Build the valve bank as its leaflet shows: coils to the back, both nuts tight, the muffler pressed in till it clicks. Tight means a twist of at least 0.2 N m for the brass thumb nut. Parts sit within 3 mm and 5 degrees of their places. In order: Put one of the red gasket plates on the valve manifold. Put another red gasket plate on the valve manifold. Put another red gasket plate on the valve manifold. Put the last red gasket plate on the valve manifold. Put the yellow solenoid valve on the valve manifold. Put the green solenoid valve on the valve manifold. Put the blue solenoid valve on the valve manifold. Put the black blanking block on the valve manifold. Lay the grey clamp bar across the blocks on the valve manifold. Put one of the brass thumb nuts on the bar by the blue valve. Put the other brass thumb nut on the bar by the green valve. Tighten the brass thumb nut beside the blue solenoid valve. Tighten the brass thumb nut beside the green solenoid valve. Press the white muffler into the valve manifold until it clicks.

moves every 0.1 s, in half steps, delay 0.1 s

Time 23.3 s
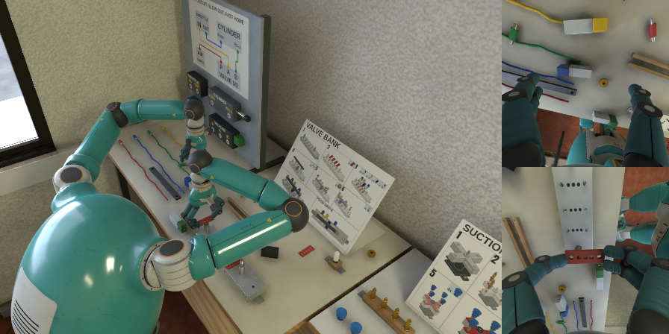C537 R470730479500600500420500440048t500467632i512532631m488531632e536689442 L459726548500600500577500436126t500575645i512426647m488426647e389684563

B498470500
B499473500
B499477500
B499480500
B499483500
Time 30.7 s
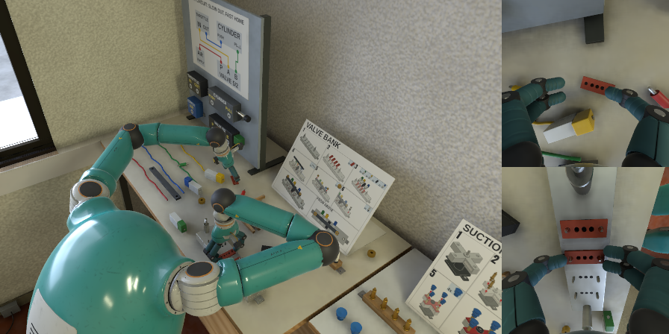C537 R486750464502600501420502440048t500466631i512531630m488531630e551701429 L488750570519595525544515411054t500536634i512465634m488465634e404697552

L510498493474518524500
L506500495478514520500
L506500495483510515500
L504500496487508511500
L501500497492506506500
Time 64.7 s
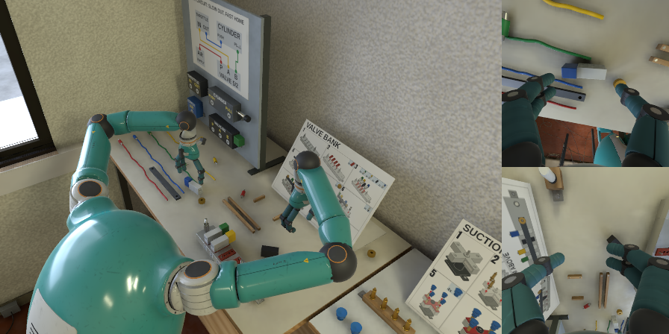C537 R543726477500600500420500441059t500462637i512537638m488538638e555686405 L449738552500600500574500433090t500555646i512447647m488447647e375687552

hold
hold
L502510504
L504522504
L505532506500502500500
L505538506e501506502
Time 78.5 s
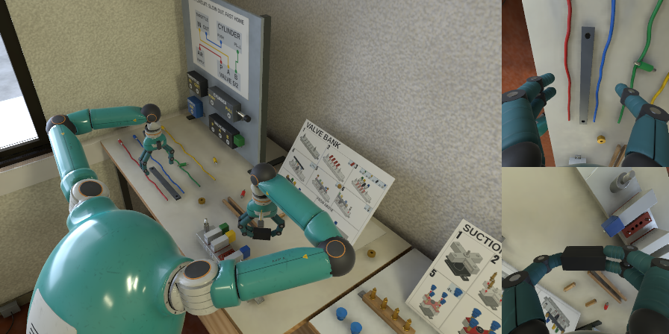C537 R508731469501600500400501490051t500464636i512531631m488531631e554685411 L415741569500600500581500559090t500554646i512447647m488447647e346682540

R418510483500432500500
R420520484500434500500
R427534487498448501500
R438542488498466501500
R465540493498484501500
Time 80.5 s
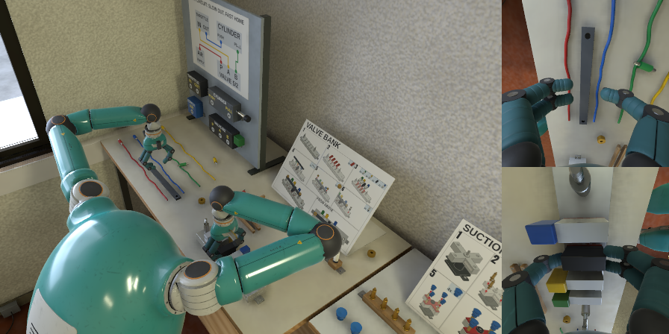C537 R486746463503600505421505439051t500464636i512531631m488531631e551693427 L415741569500600500581500559034t500529629i512477631m488477631e346682540

Li500500499m500501500
R501504497499500498500i500494500m500493498 Lt500494499i500502499m500502499
R500500500500500500500 Lt500500499i500501500m500501500
Lt500498498i500504499m500503499
Lt500495498i500506498m500506498
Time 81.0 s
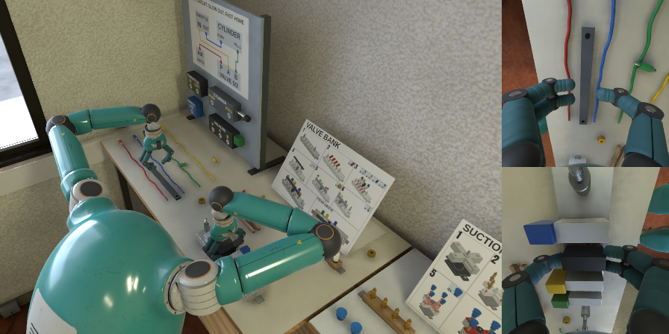C537 R485746463503600505421505439051t500464635i512531631m488531631e551693427 L415741569500600500581500559027t500524629i512480630m488479630e346682540

Lt500492497i500507497m500507497
Lt500493498m500505498
Lt500495498i500502499
L501506497t500506503i500493503m500494503
L504518494m500493503
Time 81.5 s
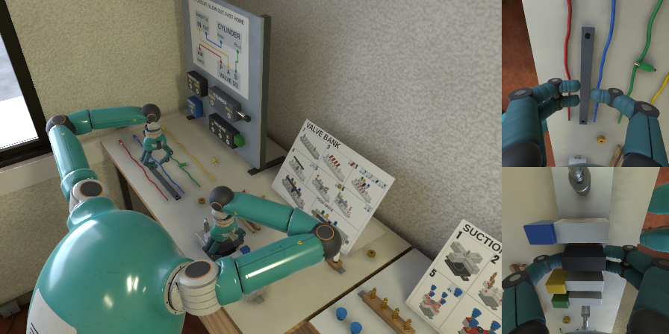C537 R486746463503600505421505439051t500464635i512531631m488531631e551693427 L415741569500600500581500559014t500516626i512485628m488485628e346682540

L510528488
R502500499499500498500 L517534480
L521536474
R500502500 L518536473
L514538479
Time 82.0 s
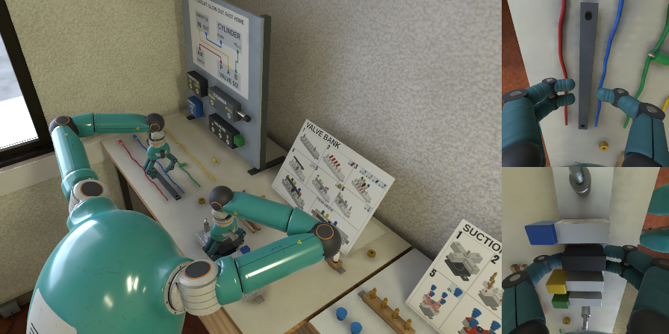C537 R486746463503600505421505439051t500464635i512532631m488531631e551693427 L419750563500600500581500559027t500523629i512479631m488479631e348684542

L510538488
L504534496
L501526497
L499516498
L500506500
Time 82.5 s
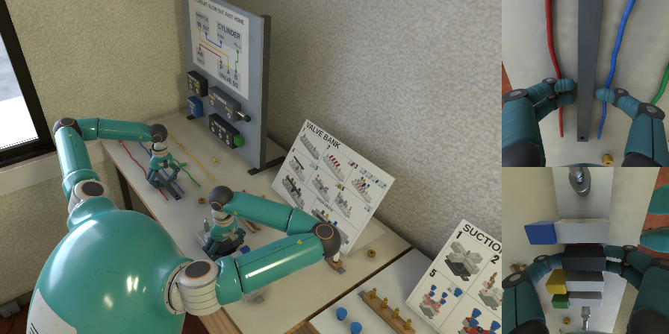C537 R486746463503600504421505439051t500464635i512531631m488531631e551693427 L421758562500600500580500559027t500523629i512479631m488479631e349686543

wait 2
Rt500506498i500497500m500496499 Lt500493500i500505500m500505500
Rt500499500i500499500m500499500
Rt500498502i500501502m500501500 Li500505500m500505500
R500498500t500498504i500503505m500503503 Lt500502500i500500501m500502500
R500482500t500496505i500504506m500504504 Lt500498498i500504498m500504498
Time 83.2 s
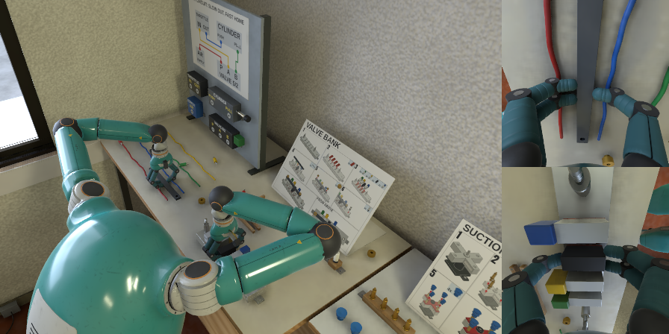C537 R486746463503600504421505439054t500461637i512532633m488532631e551693427 L421758562500600500580500559019t500518629i512482631m488482631e349686543

R504460500t500494508i500508511m500510513 Lt500492495i500508496m500508496
R520438499501500502500i500504508m500506511 Lt500487493i500511495m500510495
R540426496502500504500t500498503i500504506
R573444490502500504500i500503502m500502503 Lt500487494i500510496m500510496
R599468489504500504500t500500499i500503502
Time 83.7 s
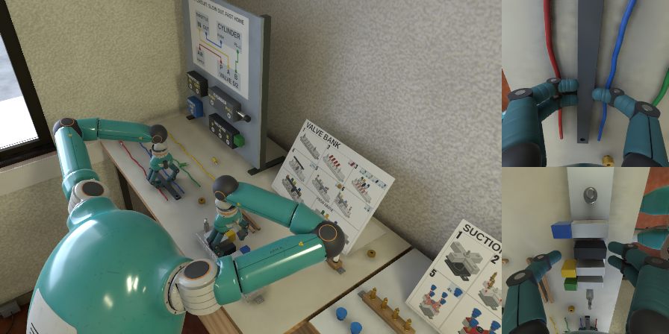C537 R492732463502600506421505439069t500455645i512541644m488541644e554686415 L421758562500600500580500559016t500517628i512484630m488484630e349686543

R615492488506500508500t500500499i500502501 Li500511495
R621506487506500508500 L500498500m500511495
R621514487506500508500 L500484500
R619514488508500507500 L500462500
R621512487509498509500e482492419 L502430499
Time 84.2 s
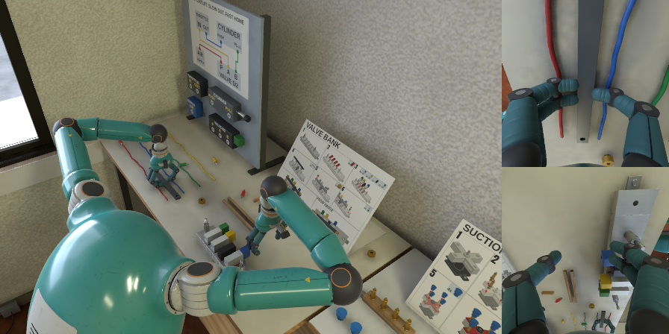C537 R523732460494599511421501439071t500456644i512543645m488543645e555688383 L421755562500600500581500559016t500517629i512484630m488484630e349685543

R619512488509498509500e483490439 L505406493
R618512491509500509500e489496463 L519406475
R620514494509500509500e495504480 L534422452
R620514499509500509500 L549448429
R620514503509500509500 L560470414
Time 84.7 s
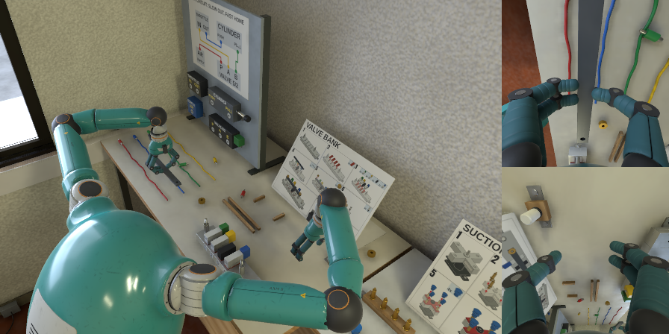C537 R555735458483597519421498439071t500456644i512543645m488543645e552688374 L426734554501600500581499559016t500517629i512484630m488484630e353681544

R617514511506500508500 L564488408e561492523
R613514520506498508500 L563496406e571492523
R605514528505498506500 L560498410e575494521
R596516533504500504500 L557500416e580494516
R586518533504500504500 L559498413499502498500
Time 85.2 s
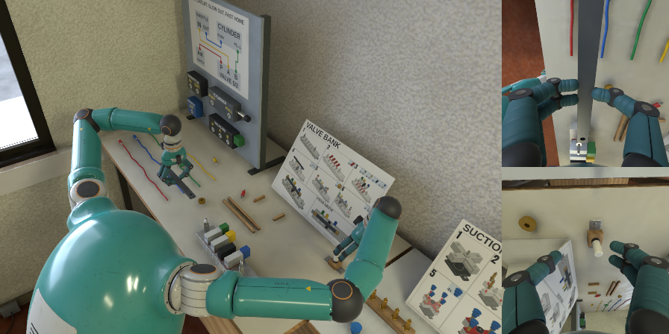C537 R586739463475594524422495438071t500456644i512543645m488543645e557696391 L442731529500600500581500559016t500517629i512484630m488484630e373679550

R573526531504500503500 L561498407
R547530523 L563498406
R522528514 L564498404
R507520505 L564498404e613484480
L564498404e610480470
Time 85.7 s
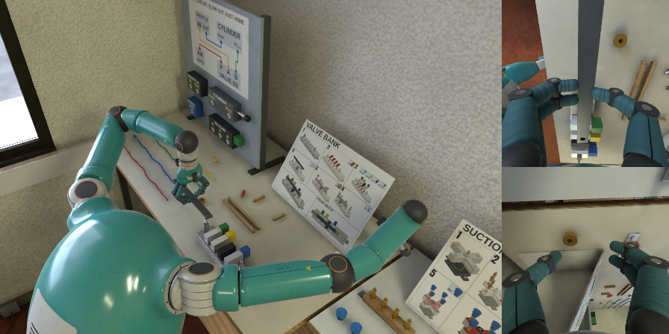C537 R600745469473593526422495438071t500456644i512543645m488543645e557700407 L459731504500600500581500559016t500517629i512484630m488484630e402677549

R499500503 L565496405
L565498405499502498500
L562500409
L558500413
L549502427
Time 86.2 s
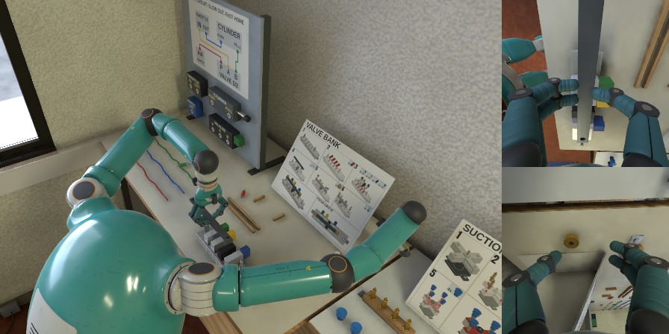C537 R600746469473593526422495438071t500456644i512543645m488543645e557700407 L476731479500600500582500558016t500517629i512484630m488484630e431674535

L540504440
L524510463
L512516483
L503514496
L500506500
